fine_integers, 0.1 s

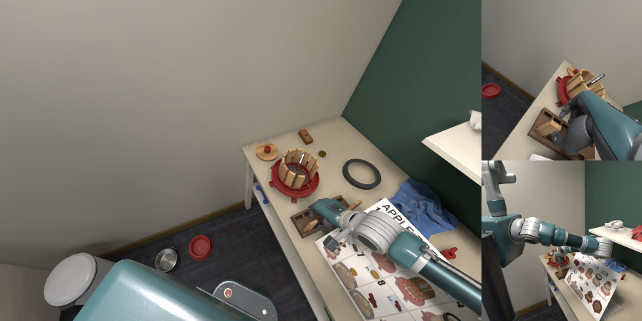R 419 -126 135, 0 0 -100, 71 71 0, 16, tips 15 25 124, 15 69 125, 6 44 74, -10 40 66, -21 39 60. Base. Camera 121 24 763, 56 23 -80, 39 -92 0
41932,-12621,13457,12064,29004,42,1646,1469,2518,12397,1507,6939,12491,646,4388,7411,-985,4008,6587,-2111,3868,5991,0,0,0

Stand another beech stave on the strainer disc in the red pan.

42008,-12550,11874,11926,29014,-2,1230,1462,2839,12397,1504,6665,12490,647,4360,7376,-978,3966,6508,-2085,3858,5994,4,-2,0
